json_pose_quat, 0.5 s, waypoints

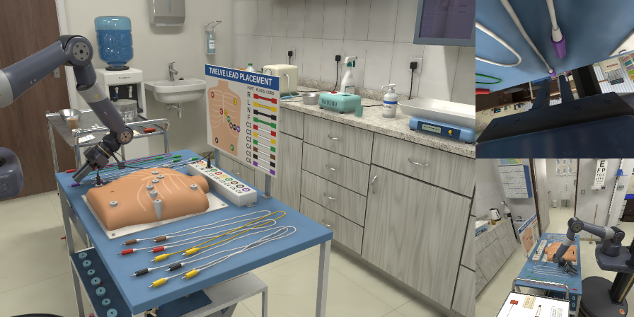R 355 152 32, -78 2 -62, -3 -100 0, 21. Base. Camera 103 -1300 563, 51 79 -32, 84 -55 -1
{"arm": {"position": [0.355, 0.152, 0.032], "rotation": [0.006, -0.900, 0.011, 0.436], "gripper": 0.021}, "base": [0.000, 0.000, 0.000]}

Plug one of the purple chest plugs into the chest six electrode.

{"arm": {"position": [0.353, 0.151, 0.014], "rotation": [0.007, -0.899, 0.011, 0.437]}}
